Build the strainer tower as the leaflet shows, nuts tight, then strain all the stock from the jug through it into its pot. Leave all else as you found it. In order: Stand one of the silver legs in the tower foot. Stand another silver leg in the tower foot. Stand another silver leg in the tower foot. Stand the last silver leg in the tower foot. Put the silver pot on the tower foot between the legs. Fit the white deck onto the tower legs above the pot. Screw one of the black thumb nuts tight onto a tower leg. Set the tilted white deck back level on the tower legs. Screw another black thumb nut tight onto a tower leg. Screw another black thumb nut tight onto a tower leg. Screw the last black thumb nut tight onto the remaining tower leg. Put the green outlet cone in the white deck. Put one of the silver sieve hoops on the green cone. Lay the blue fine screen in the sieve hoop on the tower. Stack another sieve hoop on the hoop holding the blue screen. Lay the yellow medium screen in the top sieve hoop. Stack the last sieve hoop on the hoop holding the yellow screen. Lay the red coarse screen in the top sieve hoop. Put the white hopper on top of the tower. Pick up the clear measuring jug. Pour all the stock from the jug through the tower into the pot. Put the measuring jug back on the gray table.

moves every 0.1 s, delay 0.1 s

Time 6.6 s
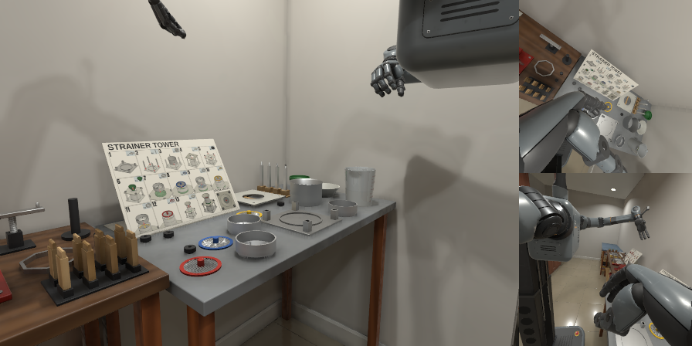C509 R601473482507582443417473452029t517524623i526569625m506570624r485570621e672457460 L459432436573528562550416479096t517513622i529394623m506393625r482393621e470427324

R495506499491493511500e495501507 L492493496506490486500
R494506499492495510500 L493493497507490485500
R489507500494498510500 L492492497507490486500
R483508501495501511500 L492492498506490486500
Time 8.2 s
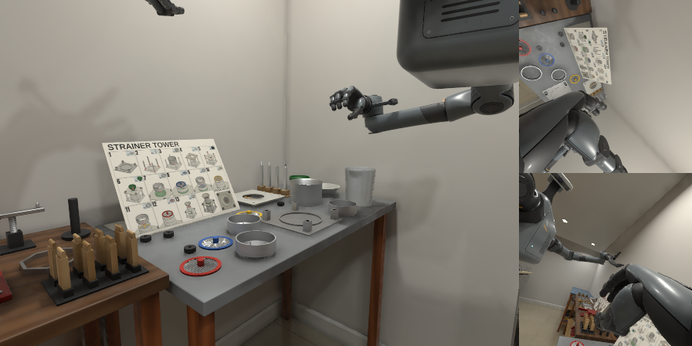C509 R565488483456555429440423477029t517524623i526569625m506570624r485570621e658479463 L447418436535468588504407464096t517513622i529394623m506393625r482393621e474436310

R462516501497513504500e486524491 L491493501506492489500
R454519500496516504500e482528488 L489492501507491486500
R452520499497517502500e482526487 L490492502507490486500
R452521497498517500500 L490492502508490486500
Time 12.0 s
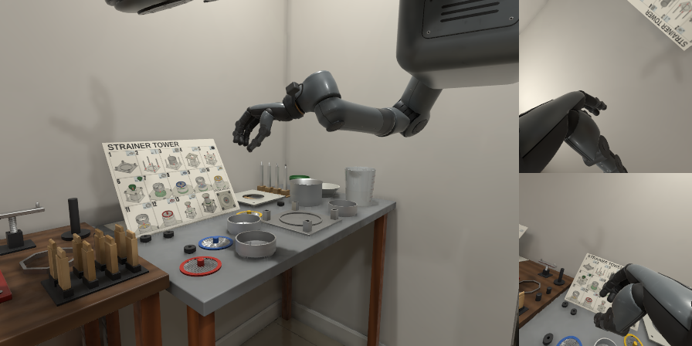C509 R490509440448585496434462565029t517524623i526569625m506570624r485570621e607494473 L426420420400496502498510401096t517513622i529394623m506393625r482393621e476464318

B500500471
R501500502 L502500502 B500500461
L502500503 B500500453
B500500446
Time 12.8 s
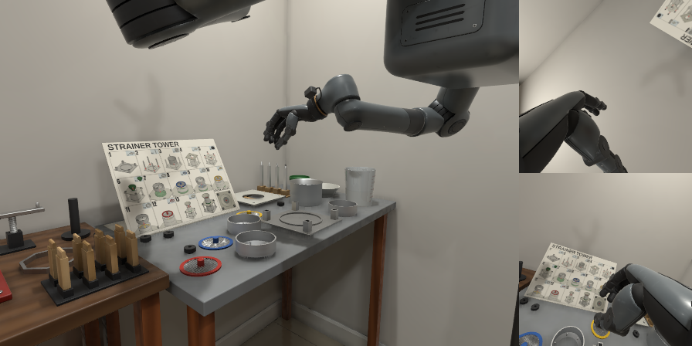C509 R511509464448585510453462580029t517524623i526569625m506570624r485570621e634494466 L445420460404496527473510404096t517513622i529394623m506393625r482393621e467464349

L502500501 B500500421
R501499500 B500500419
B500500419
B500500421
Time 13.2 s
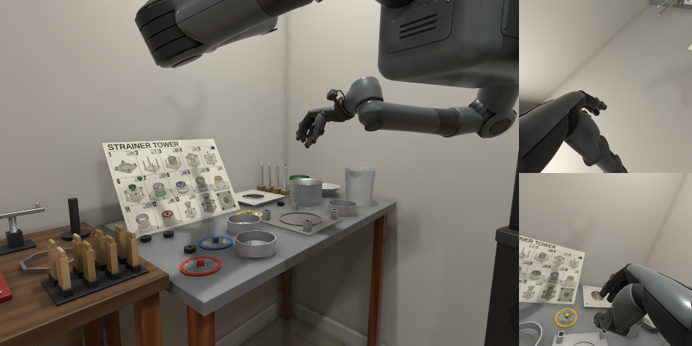C509 R536509480452585522473462589029t517524623i526569625m506570624r485570621e655494453 L471420493413496549451510414096t517513622i529394623m506393625r482393621e466464380

B500500423
B500500427
B500500432
B500500437
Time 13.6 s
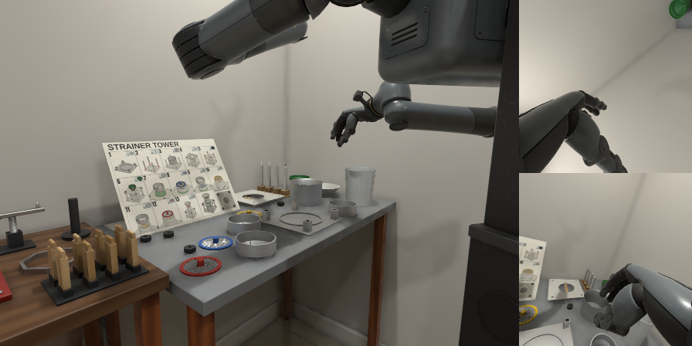C509 R564509490458585532494462592029t517524623i526569625m506570624r485570621e673494436 L503420517427496568432510427096t517513622i529394623m506393625r482393621e472464408

R499500500 B500500444
L499500499 B500500453
B500500462
L498500500 B500500471
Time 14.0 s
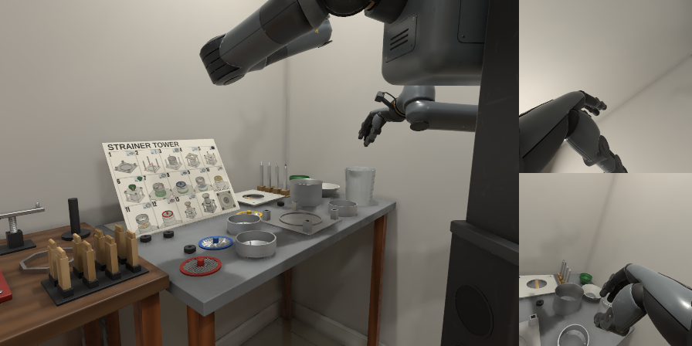C509 R585509493465585539510462592029t517524623i526569625m506570624r485570621e683494421 L530420530439496579421510440096t517513622i529394623m506393625r482393621e481464428

R498500499 B500500480
L498500499 B500500491
L498500499 B504500498
R499499500500499500500 B514500501
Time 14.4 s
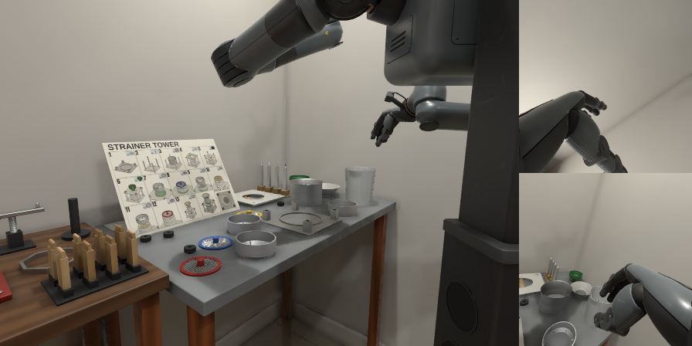C509 R593509493467585541516462591029t517524623i526569625m506570624r485570621e686494414 L541420534445496583417510445096t517513622i529394623m506393625r482393621e485464435

L499500502 B528500501
B541500500
R501504507 B550500500
B556500500
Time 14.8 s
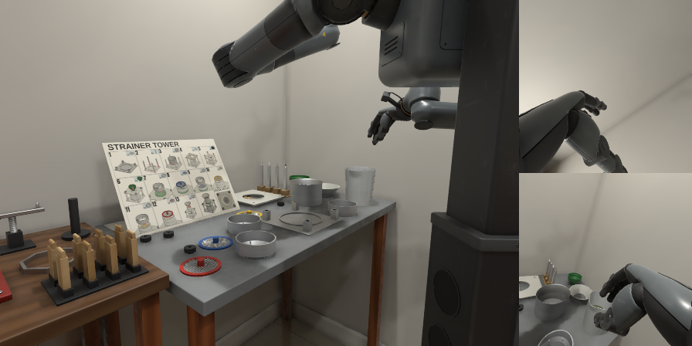C509 R593508502467585541515462591029t517524623i526569625m506570624r485570621e687494426 L540419543445496583417510446096t517513622i529394623m506393625r482393621e485464446

B559500500
B557500500
B551500500
B543500500
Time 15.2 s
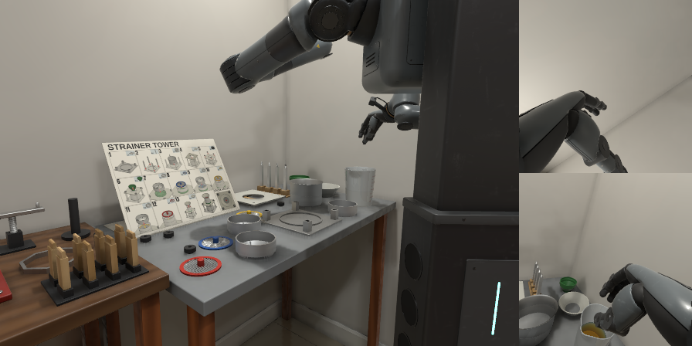C509 R594509529467585541515462591029t517524623i526569625m506570624r485570621e688494451 L541420570445496583417510445096t517513622i529394623m506393625r482393621e486464471

B532500500
B519500500
B506500502
B500500508
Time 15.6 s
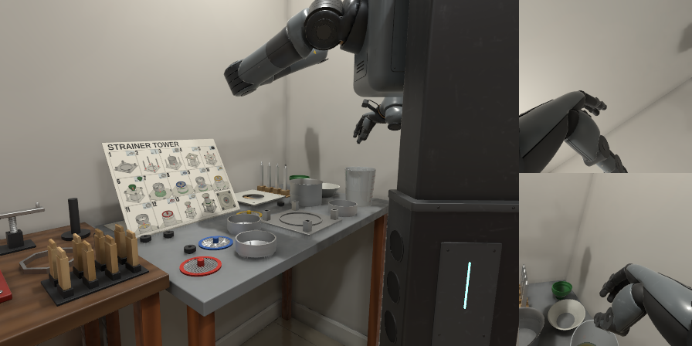C509 R594510545467585540515463592029t517524623i526569625m506570624r485570621e689494465 L542420586445496583417510445096t517513622i529394623m506393625r482393621e486464486

B500500517
B501500529
R498501503 L498502503 B502500539
B503500547
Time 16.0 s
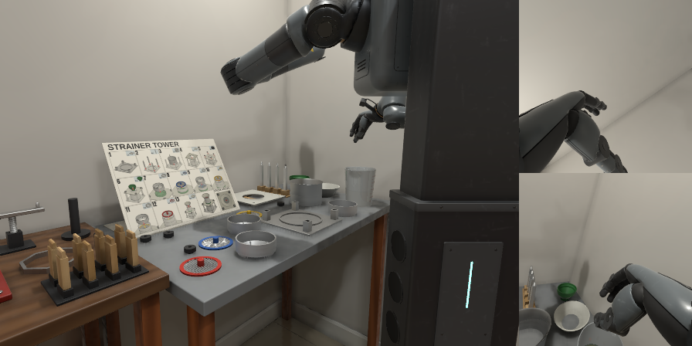C509 R589509543465585539511462592029t517524623i526569625m506570624r485570621e686494470 L535419581441496581419510442096t517513622i529394623m506393625r482393621e483464481

R498500500 L497500500 B503500554
L498499497501499500500 B503500561
B504500567
B504500572
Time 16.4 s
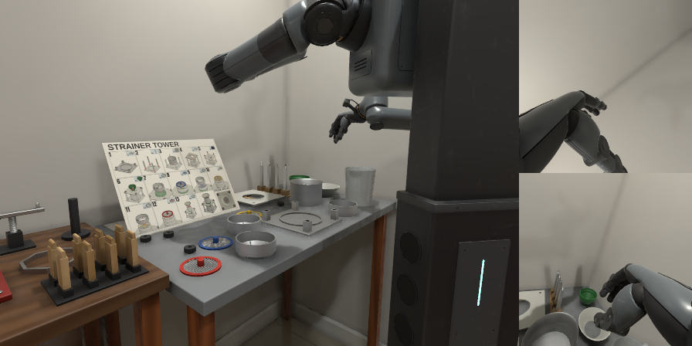C509 R568509543459585533496462593029t517524623i526569625m506570624r485570621e677494486 L508420572428496570430510429096t517513622i529394623m506393625r482393621e475464463

B504500576
B504500579
R499500499 B505500581
L500499498 B505500581
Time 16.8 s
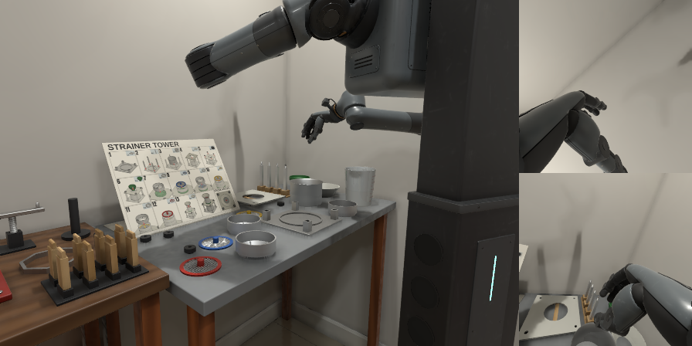C509 R541509536453585523476462589029t517524623i526569625m506570624r485570621e659494504 L476420550414496551448510415096t517513622i529394623m506393625r482393621e468465437

B504500580
B504500577
B504500573
B504500568
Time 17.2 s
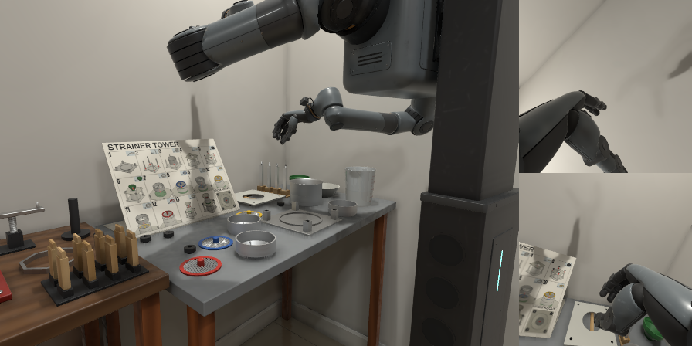C509 R514509522449585511455462581029t517524623i526569625m506570624r485570621e637494520 L448420520405496530470510405096t517513622i529394623m506393625r482393621e467465409

B503500561
B503500554
L501499501 B503500546
R501499501 B502500536
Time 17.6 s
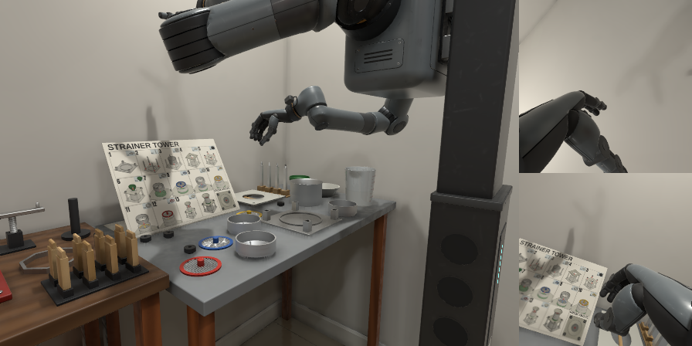C509 R496509506448585501440462571029t517524623i526569625m506570624r485570621e617494527 L431420492401496511489510401096t517513622i529394623m506393625r482393621e471465386

L501500502 B502500526
B501500517
R502500501 L502500502500501500500
hold
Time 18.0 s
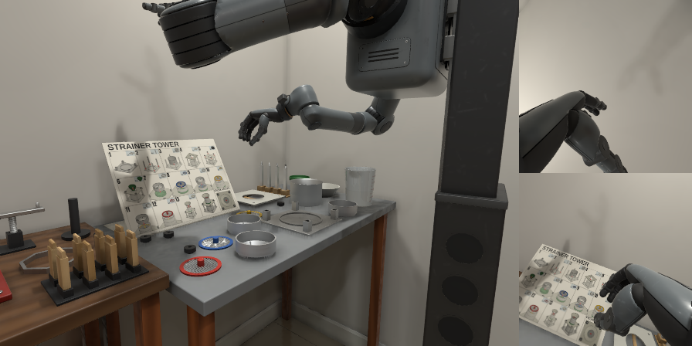C509 R489509498448585497434462565029t517524623i526569625m506570624r485570621e607494530 L425420479400496502497510401096t517513622i529394623m506393625r482393621e474465377

hold
R500500501
hold
hold
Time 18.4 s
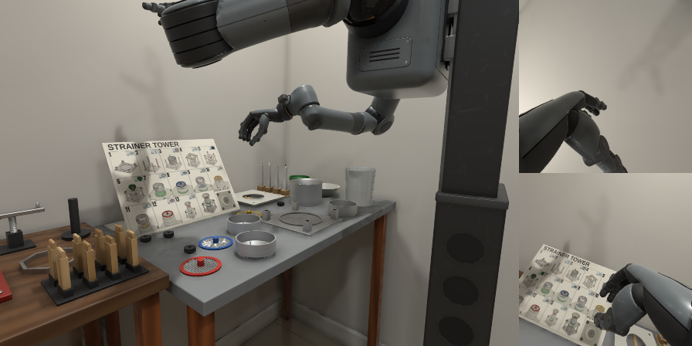C509 R489509498448585496434462565029t517524623i526569625m506570624r485570621e607494530 L426420479400496503497510401096t517513622i529394623m506393625r482393621e474465376

hold
hold
Ri500502500
Rt500492502i501510502m500492495r500496498
Rt500480502i502522502m500479480r501482487
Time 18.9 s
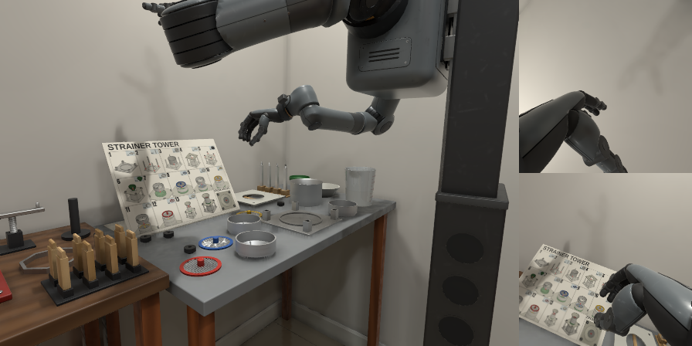C509 R489509498448585496434462565030t517524623i526570625m506569624r485570621e608494530 L426420479400496503497510401096t517513622i529394623m506393625r482393621e474465377

Rt500470500i502528500m500477465r502470467
Rt501471497i503525497m500485463r501475457
Rm500495472r500488463
Ri501507498m500498486r500498481
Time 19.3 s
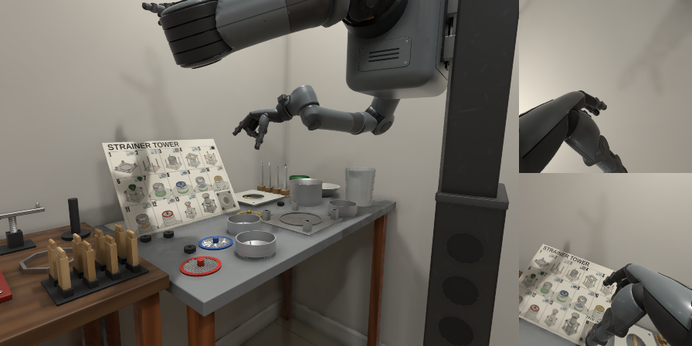C509 R489509498448585496434462565065t517492623i529601625m506545585r487539582e608494530 L426420479400496503497510401096t517513622i529394623m506393625r482393621e474465377

Rt500497499m500499494r500499492
Rm500499497r500501495
R498497502499501499500t499504501i499494501
R495492507497504498500t500510501i499488501
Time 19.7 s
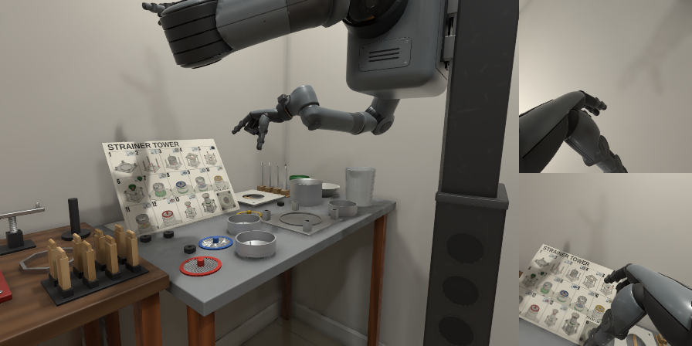C509 R489509499448585496434463566071t517487622i529605624m506544575r487539568e608494530 L426420479400496503497510401096t517513622i529394623m506393625r482393621e474465377

R491487513495508496500t500511502i499489501
R488483518493510492500t500513501i499489500
R488480519492509489500t500513500i499489500
R491481518492507486500t500511500i499489500e470490504
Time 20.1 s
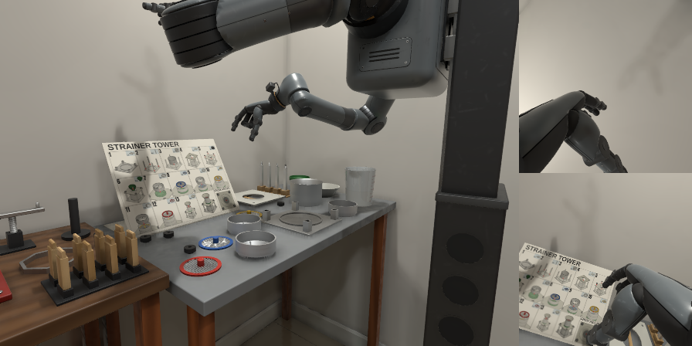C509 R485503505455589494440474575049t517501624i527590625m506544575r487540567e601494529 L426420479400496503497510401096t517513622i529394623m506393625r482393621e474465377

R495484516492503484500t500510500i499489500e472487506
R499487514493499483500t500511500i499489500
R503490512494496483500t500510500i499488500
R505493511495492484500t500508500i500494500
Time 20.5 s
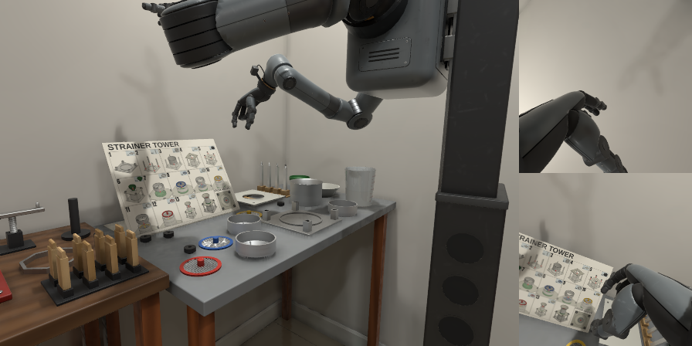C509 R484497511478596485438498578029t517515624i526576625m506544575r487540567e589490531 L426420479400496503497510401096t517513622i529394623m506393625r482393621e474465376

R506496511495490486500t500507500i500495500
R506498512495488487500t500505499i499490498m500500499r500500499
R507500514495486488500t500499500i500498500m500500501r500501500
R508501515496485490500t500501500i500499500m500500501r500501500
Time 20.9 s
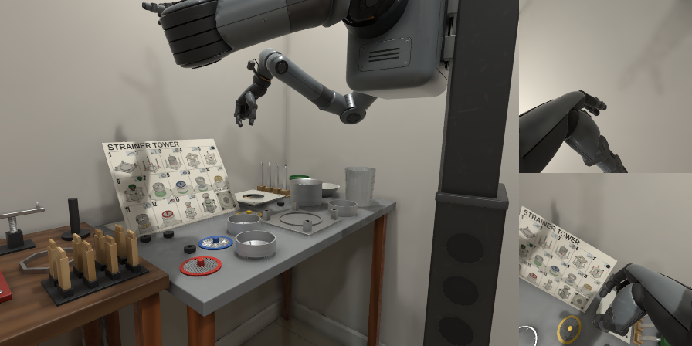C509 R488496516502597477427517567016t517523624i525565624m506544574r487540566e585485534 L426420479400496503497510401096t517513622i529394623m506393625r482393621e474465377

R509502516495485491500t499502500i500504501r500500501
R510503516495484493500t500503500i500502500
R510505518495483495500r500499500
R511507520495483496500
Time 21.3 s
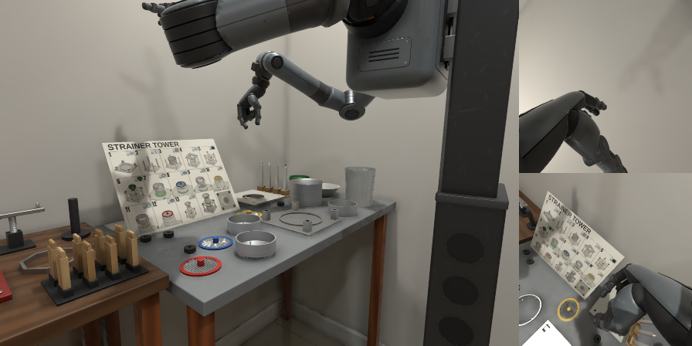C509 R493497524522594473415532543016t517524624i525569625m506544575r487540567e587480539 L426420479400496503497510401096t517513622i529394623m506393625r482393621e474465377

R511509522495483498500
R512510523495482500500
R513512525495482501500
R514514527495482503500
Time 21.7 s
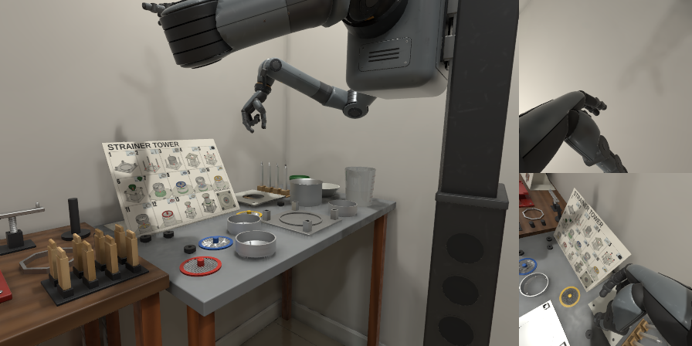C509 R497501533530592473408535520016t517524624i525569625m506544575r487540567e590479541 L426420479400496503497510401096t517513622i529394623m506393625r482393621e474465376

R515516530496483505500
R516518531497483506500
R518520534498483508500
R520521536500484509500
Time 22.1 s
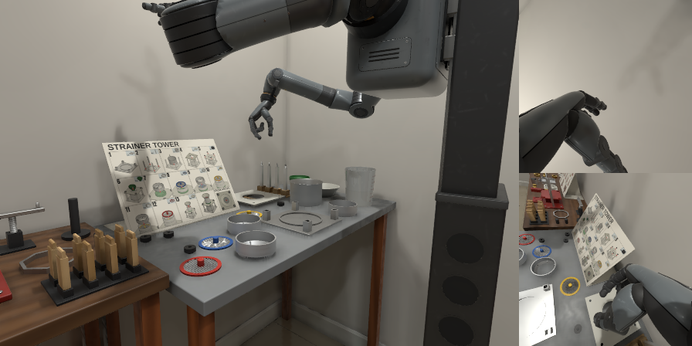C509 R505510548528593476404527490016t517524624i525569625m506544575r487540567e599479542 L426420479400496503497510401096t517513622i529394623m506393625r482393621e474465376

R522523537501485511500
R524524538502486511500
R526526539504487512500
R527526538506489512500
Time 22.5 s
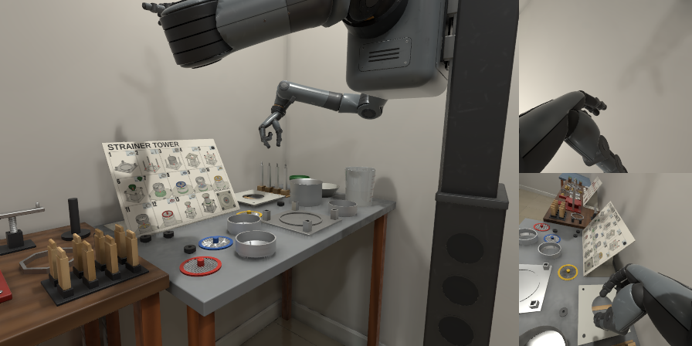C509 R513519563518597483405513472016t517524624i525569625m506544575r487540567e605480542 L426420479400496503497510401096t517513622i529394623m506393625r482393621e474465376

R527524536507491511500
R527521534508492509500
R523518528508493507500
R518514520506495505500
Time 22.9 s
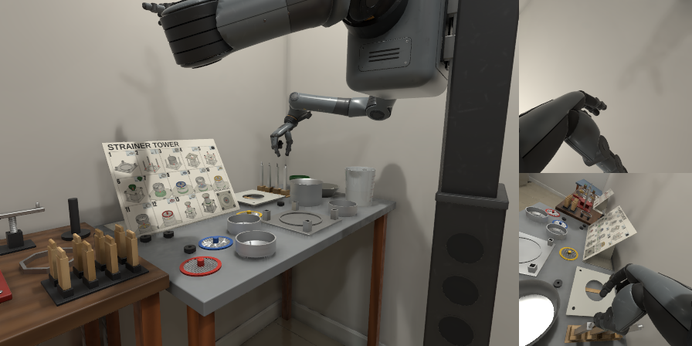C509 R524529579504600495408502460016t517524624i525569625m506544575r487540567e613481541 L426420479400496503496510401096t517513622i529394623m506393625r482393621e474465376

R511508512504497503500
R505503506
hold
hold
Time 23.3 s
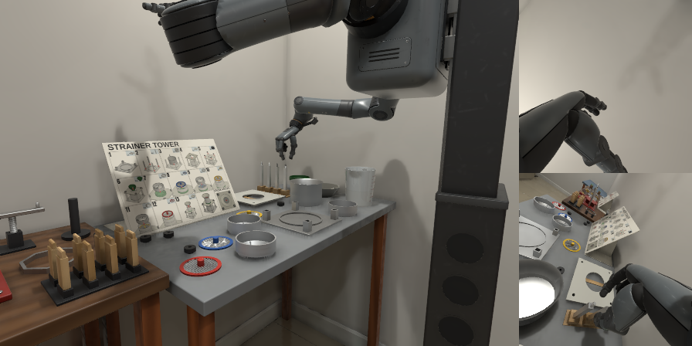C509 R528533584500600500410500457016t517524624i525569625m506544575r487540567e616481541 L426420479400496503497510401096t517513622i529394623m506393625r482393621e474465377

hold
hold
R495505497
R490511495500501501500
R491518495
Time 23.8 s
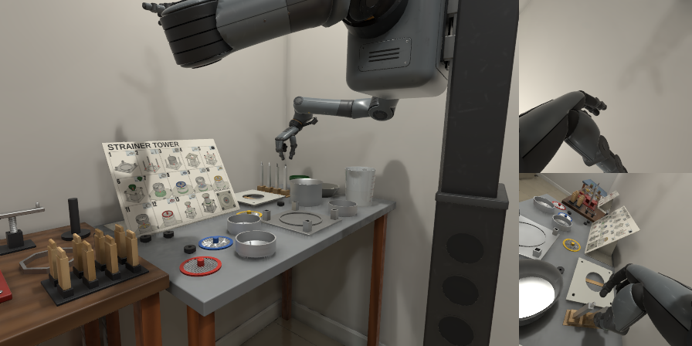C509 R527533584500600500410500457016t517524624i525569625m506544575r487540567e616482541 L426420479400496503497510401096t517513622i529394623m506393625r482393621e474465377

R496523497
R499522499
R500520500
R501517500
